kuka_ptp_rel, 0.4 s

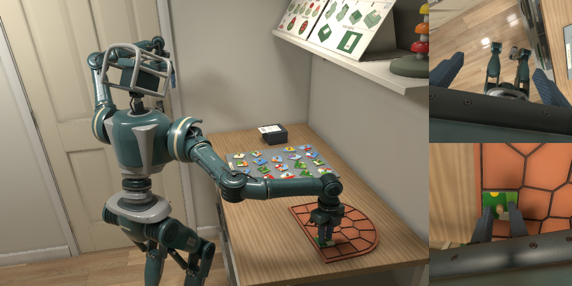R joints 103 125 -99 67 -98 89 -118, 30 -758 33, -1 0 -100, 87 -50 -1, 24. L joints 153 31 -120 90 -39 99 -131, 386 158 388, 0 0 -100, 0 -100 0, 110. Torso joints 357. Base. Camera -866 -915 834, 76 48 -44, 51 -86 -7

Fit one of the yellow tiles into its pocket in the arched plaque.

R: PTP_REL {A1 -0.43, A2 0.22, A3 3.41, A4 2.54, A5 -0.90, A6 3.27, A7 4.46}
L: PTP_REL {A1 -0.02, A2 0.03, A3 -0.02, A4 0.07, A5 -0.02, A6 -0.06, A7 0.01}
